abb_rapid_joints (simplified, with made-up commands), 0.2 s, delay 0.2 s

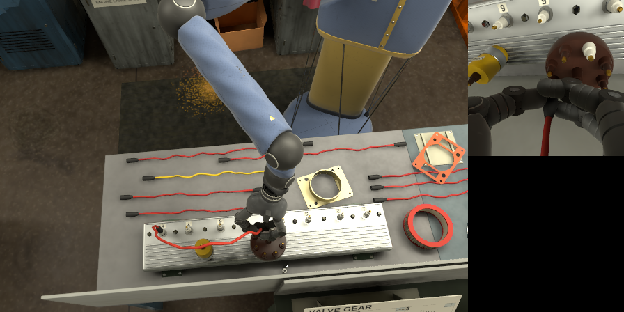R joints 102 30 -106 93 -72 -14 49, 945 -146 227, 40 -8 -91, -20 97 -17, 0, tips 0 -11 158, 15 -1 157, -15 20 161. Torso joints 763. Base. Camera 1197 -87 1350, -38 -17 -91, -35 94 -3
MoveAbsJ [101.8,29.7,-106.3,92.6,-71.7,-13.6,48.8], v10, fine, tool0;
g_MoveTo 0.0;
Set_thumb [0.0,-10.7,158.2];
Set_index [15.2,-0.8,156.9];
Set_middle [-15.2,20.3,161.0];
Set_torso [762.8];
Set_base [0.0,0.0,0.0];

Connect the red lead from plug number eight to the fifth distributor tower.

MoveAbsJ [100.5,25.1,-106.2,85.7,-70.5,-13.1,46.6], v150, fine, tool0;
Set_thumb [0.0,-0.7,152.2];
Set_index [15.2,-3.8,154.9];
Set_middle [-15.2,5.2,154.0];
Set_torso [761.7];
